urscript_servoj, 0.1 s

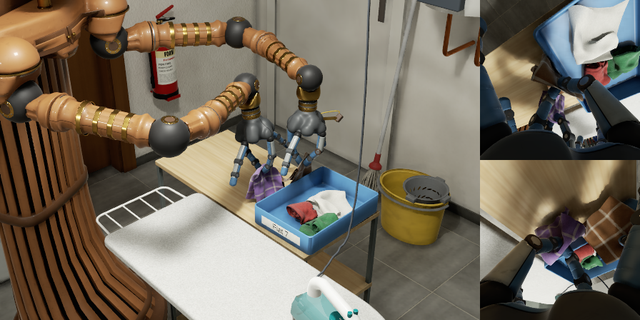R joints 3 85 -93 90 73 -90 104, 651 170 976, 20 -6 -98, 94 -28 21, 0, tips 0 -7 177, 146 0 157, 1 12 179, -146 0 157. L joints 43 87 -92 85 92 -82 -149, 775 235 989, 1 -13 -99, 98 -19 3, 0, tips 0 7 177, 139 0 161, -1 -12 178, -138 0 162. Torso joints 345. Base. Camera 1269 -1575 2124, -32 80 -52, 93 36 -2
servoj([0.0534, 1.4797, -1.6199, 1.5716, 1.2691, -1.5764, 1.8185]) # right
rq_move(255) # right
set_thumb([0.000, -0.007, 0.177]) # right
set_index([0.146, 0.000, 0.157]) # right
set_middle([0.001, 0.012, 0.179]) # right
set_ring([-0.146, 0.000, 0.157]) # right
servoj([0.7529, 1.5100, -1.6089, 1.4892, 1.5979, -1.4352, -2.6076]) # left
rq_move(255) # left
set_thumb([0.000, 0.007, 0.177]) # left
set_index([0.139, 0.000, 0.161]) # left
set_middle([-0.001, -0.012, 0.178]) # left
set_ring([-0.138, 0.000, 0.162]) # left
set_torso([0.345])
set_base([0.000, 0.000, 0.0000])

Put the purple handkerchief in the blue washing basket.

servoj([0.0653, 1.4740, -1.6207, 1.5431, 1.2620, -1.5646, 1.7759]) # right
set_thumb([0.000, -0.004, 0.175]) # right
set_middle([0.000, 0.001, 0.173]) # right
servoj([0.7164, 1.5020, -1.6154, 1.4402, 1.5858, -1.4236, -2.6022]) # left
set_thumb([0.000, 0.002, 0.174]) # left
set_index([0.140, 0.000, 0.160]) # left
set_middle([0.000, -0.002, 0.172]) # left
set_ring([-0.139, 0.000, 0.160]) # left
set_torso([0.346])
set_base([0.000, 0.000, -0.0003])
